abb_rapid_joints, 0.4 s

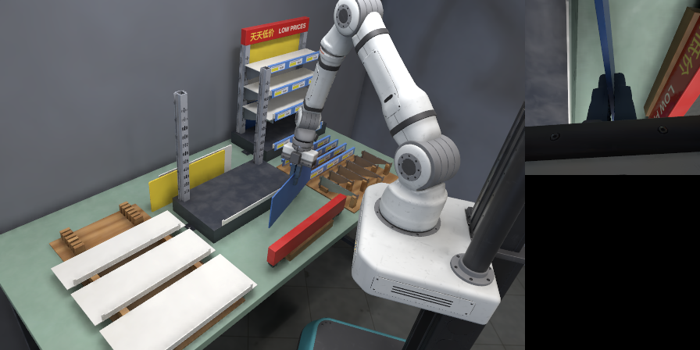R joints 43 46 120 28 23 -147, 394 -257 135, 5 20 -98, -97 22 0, 4. Torso joints 569. Base. Camera 247 886 937, 18 -80 -57, -96 -27 8
MoveAbsJ [43.1,46.0,119.7,27.9,22.7,-146.8], vmax, fine, tool0;
g_MoveTo 3.5;
Set_torso [568.7];
Set_base [0.0,0.0,0.0];

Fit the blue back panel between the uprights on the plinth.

MoveAbsJ [42.1,30.4,121.3,19.6,34.6,-132.4], vmax, fine, tool0;
g_MoveTo 0.0;
Set_base [0.2,0.0,0.0];
